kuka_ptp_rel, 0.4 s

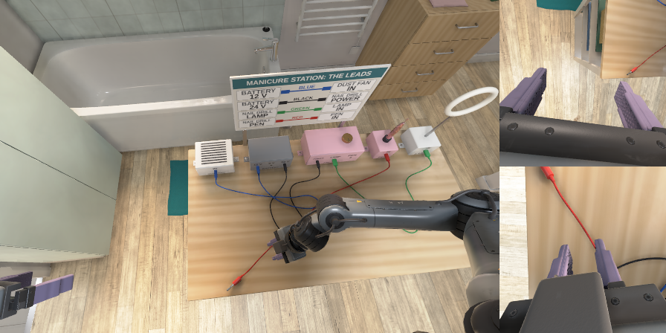R joints 27 52 -76 120 -48 -33 39, 242 -115 931, 0 38 -92, 100 1 1, 34. L joints 105 97 -97 134 -80 11 -72, 328 375 1215, 16 -27 -95, -37 -91 20, 94. Torso joints 696. Base. Head -19 66. Camera 216 -20 1726, 38 -13 -91, -33 -94 0

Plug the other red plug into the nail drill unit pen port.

R: PTP_REL {A1 3.95, A2 -15.89, A3 -3.52, A4 -5.71, A5 -10.99, A6 -2.58, A7 -1.55}
L: PTP_REL {A1 -0.02, A2 -0.02, A3 -0.04, A4 0.05, A5 0.07, A6 -0.03, A7 0.07}
